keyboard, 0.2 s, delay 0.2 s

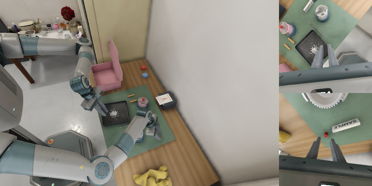R 190 927 351, 47 88 -10, 20 0 98, 36. L -163 782 430, 34 94 -6, -37 7 -93, 15. Base. Camera 989, 5 80 60, 100 -6 0

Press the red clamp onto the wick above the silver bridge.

R> d2 f10 x6
